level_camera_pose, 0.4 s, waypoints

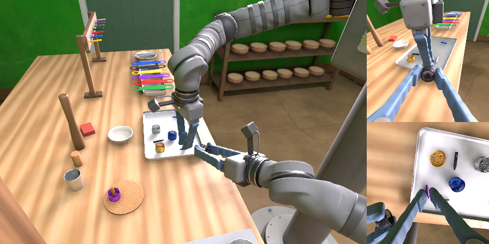R 17 480 534, 1 100 0, -49 0 87, 7. L 69 445 466, -58 36 73, 81 26 52, 28. Camera 1308, 1 60 80, 100 -2 0
R504620384501600500451500587007 L517611367442536573581526552028

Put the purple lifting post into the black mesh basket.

R504623384501600500449500586009 L517611366442536573581526552024
